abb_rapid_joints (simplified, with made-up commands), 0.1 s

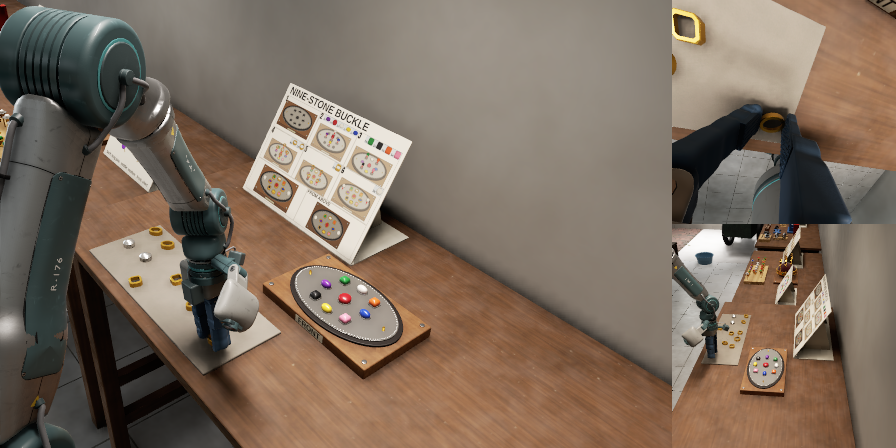R joints -20 28 120 -13 37 -138, 456 117 40, -3 -16 -99, -19 -97 16, 29. Torso joints 158. Base. Camera -77 -452 785, 71 46 -54, 58 -81 7
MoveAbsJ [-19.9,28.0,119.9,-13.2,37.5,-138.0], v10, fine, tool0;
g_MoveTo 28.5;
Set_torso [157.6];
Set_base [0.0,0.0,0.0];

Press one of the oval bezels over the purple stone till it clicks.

MoveAbsJ [-17.1,28.0,111.9,-11.3,45.3,-140.4], v400, fine, tool0;
g_MoveTo 14.9;
Set_base [0.1,-0.1,0.0];
